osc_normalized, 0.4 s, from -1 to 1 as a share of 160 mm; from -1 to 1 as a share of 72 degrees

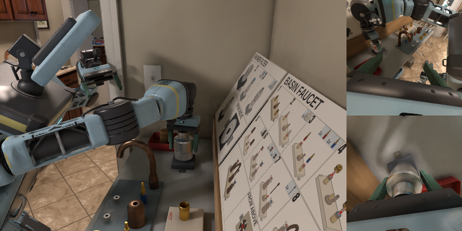R 592 57 71, -1 0 -100, -91 41 1, 82. L 310 201 260, 34 -80 -50, -94 -31 -14, 110. Camera 469 -789 503, 10 94 -34, 99 -11 -2

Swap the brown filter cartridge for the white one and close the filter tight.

[0.001, 0.002, 0.037, 0.002, -0.008, 0.209, -0.48, 0.000, 0.000, 0.000, 0.000, 0.000, 0.000, -1.00]
